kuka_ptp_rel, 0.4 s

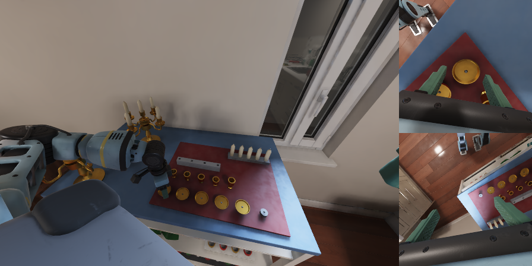R joints 139 34 -67 109 127 -115 88, 335 -147 480, 0 0 -100, 0 100 0, 110. L joints 92 72 -94 123 73 -75 17, 368 344 53, -1 0 -100, 59 81 0, 74. Torso joints 451. Base. Head 30 36. Camera 163 44 590, 70 40 -59, 50 -87 0

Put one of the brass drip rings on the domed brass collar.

L: PTP_REL {A1 -2.54, A2 -1.00, A3 -0.78, A4 -2.13, A5 -2.15, A6 3.02, A7 -0.73}
